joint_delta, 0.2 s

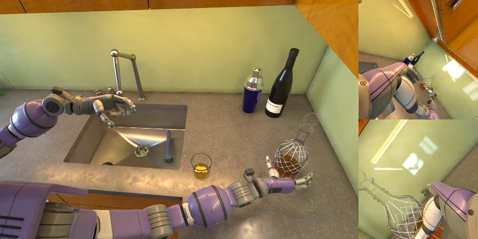R joints 36 25 63 63 4 -8 74, 391 -790 1021, 89 -46 -9, -46 -89 1, 96, tips 14 -25 115, 21 119 116, 4 118 118, -12 119 114. L joints 77 14 -58 101 83 -41 68, 397 -218 1236, -52 -82 -23, -85 53 4, 73, tips 15 -3 125, 24 -90 125, 6 -91 125, -10 -41 65. Torso joints 508. Camera -63 -486 1690, 70 12 -70, 11 -99 -6

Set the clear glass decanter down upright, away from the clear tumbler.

R438460514625526438511500t501501500i500499500m500500500r500500500 L500500500500499500501499t500500500i500500500m500499500r500500499
